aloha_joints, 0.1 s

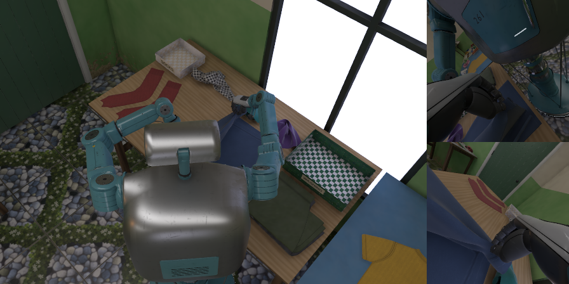R joints 49 20 -12 55 54 -67 -48, 634 -263 127, 9 7 -99, 74 66 11, 0, tips 16 43 122, 20 57 125, 5 58 124. L joints 70 20 -70 96 100 -87 -64, 355 8 221, 1 0 -100, 72 69 1, 0, tips 17 -44 123, 22 -58 125, 4 -52 123. Torso joints 362. Base. Camera -522 -8 1538, 57 -7 -82, -8 -100 3
[1.221, 0.345, -1.223, 1.683, 1.753, -1.511, -1.112, 0.00, 0.017, -0.044, 0.123, 0.022, -0.058, 0.125, 0.004, -0.052, 0.123, 0.861, 0.347, -0.211, 0.964, 0.939, -1.164, -0.844, 0.00, 0.016, 0.043, 0.122, 0.020, 0.057, 0.125, 0.005, 0.058, 0.124, 0.362, 0.000, 0.000, 0.000]

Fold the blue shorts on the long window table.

[1.233, 0.363, -1.205, 1.656, 1.776, -1.536, -1.148, 0.00, 0.021, -0.076, 0.104, 0.019, -0.031, 0.112, 0.005, -0.045, 0.119, 0.891, 0.332, -0.227, 0.931, 0.920, -1.165, -0.833, 0.00, 0.021, 0.074, 0.105, 0.020, 0.033, 0.113, 0.005, 0.047, 0.119, 0.362, 0.000, 0.000, 0.000]
